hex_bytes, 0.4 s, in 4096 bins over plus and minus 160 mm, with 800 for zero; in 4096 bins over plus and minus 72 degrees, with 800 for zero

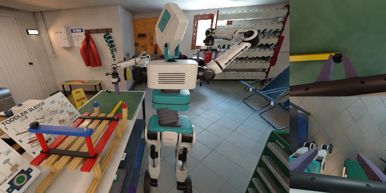R 519 236 1152, 0 100 0, 99 0 -16, 128. L -294 491 1230, 0 100 1, 7 -1 100, 29. Base. Camera 602, -2 40 92, 100 4 0

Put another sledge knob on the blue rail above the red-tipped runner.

80080080080080080000088B57D62B800800526FFF800800800
